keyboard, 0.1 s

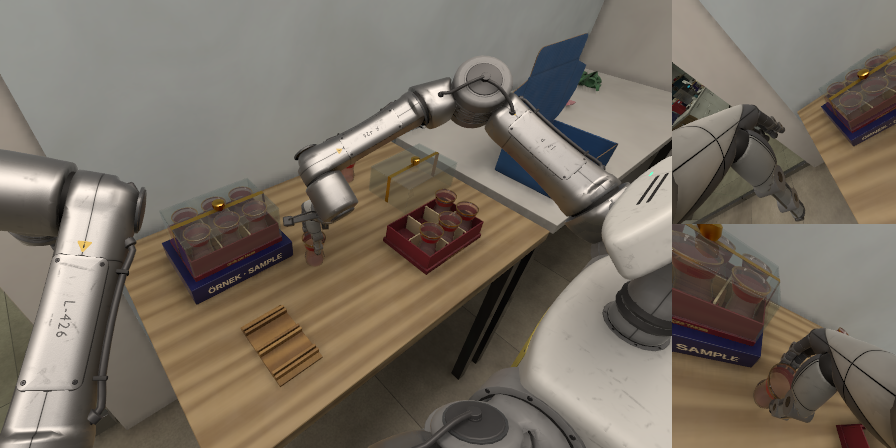R -42 625 657, 0 100 0, -26 0 97, 44, tips 13 19 134, 25 79 135, 7 79 135, -11 43 65. L -356 425 384, 0 100 0, 66 0 -75, 104, tips 9 10 133, 25 -112 135, 6 -113 135, -11 -113 131. Base. Camera 700, 1 66 75, 100 -2 0

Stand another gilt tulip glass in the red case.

R> d1 r4 x15 thumb 0 1 0 ring 0 0 -1
